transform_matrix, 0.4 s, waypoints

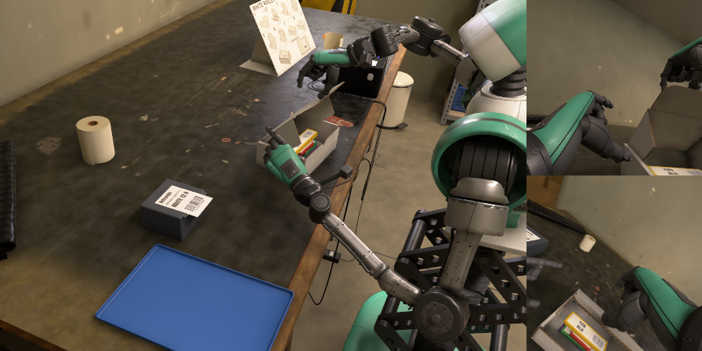R 504 3 250, 32 6 -95, 93 15 33, 29, tips 15 16 124, 15 78 126, 6 43 74, -10 40 66, -22 39 59. L 514 145 145, 59 -78 -20, -61 -27 -75, 61, tips 15 5 124, 15 -98 126, 6 -44 74, -10 -40 66, -22 -39 60. Base. Camera 117 1040 748, 36 -73 -59, -88 -48 5
right matrix: -0.161 0.934 0.320 0.504 0.987 0.150 0.060 0.003 0.008 0.325 -0.946 0.250; gripper: 0.029; thumb: 0.015 0.016 0.124; index: 0.015 0.078 0.126; middle: 0.006 0.043 0.074; ring: -0.010 0.040 0.066; little: -0.022 0.039 0.059
left matrix: -0.528 -0.606 0.595 0.514 -0.567 -0.270 -0.778 0.145 0.632 -0.748 -0.201 0.145; gripper: 0.061; thumb: 0.015 0.005 0.124; index: 0.015 -0.098 0.126; middle: 0.006 -0.044 0.074; ring: -0.010 -0.040 0.066; little: -0.022 -0.039 0.060
base: 0.000 0.000 0.000

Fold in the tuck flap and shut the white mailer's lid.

right matrix: -0.162 0.934 0.320 0.504 0.987 0.150 0.061 0.003 0.009 0.325 -0.946 0.250; gripper: 0.031; thumb: 0.015 0.014 0.125; index: 0.015 0.077 0.126; ring: -0.010 0.040 0.065; little: -0.021 0.039 0.060
left matrix: -0.519 -0.609 0.599 0.516 -0.558 -0.290 -0.778 0.126 0.648 -0.738 -0.189 0.137; thumb: 0.015 0.005 0.125; little: -0.021 -0.039 0.060
